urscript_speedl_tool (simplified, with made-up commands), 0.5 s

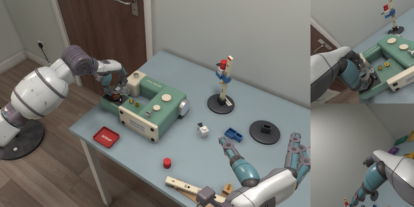R 208 481 338, 12 15 98, 99 -13 -10, 119, tips 21 -14 152, 30 130 154, 6 130 155. L -187 794 857, 5 100 5, -61 8 -79, 50, tips 21 -22 153, 34 -93 154, 9 -92 155. Base. Camera 931, -2 72 69, 100 2 0

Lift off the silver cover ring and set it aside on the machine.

right: speedl(in_tool([0.000, 0.000, 0.000, 0.00, 0.00, 0.00]), a=5)
right: rq_move(0)
right: set_thumb([0.000, 0.000, 0.000])
right: set_index([0.000, 0.000, 0.000])
right: set_middle([0.000, 0.000, 0.000])
left: speedl(in_tool([0.179, -0.092, -0.005, -0.01, 0.04, 0.54]), a=5)
left: rq_move(180)
left: set_thumb([0.000, 0.000, 0.000])
left: set_index([0.000, 0.000, 0.000])
left: set_middle([0.000, 0.000, 0.000])
set_base([0.000, 0.000, 0.000])
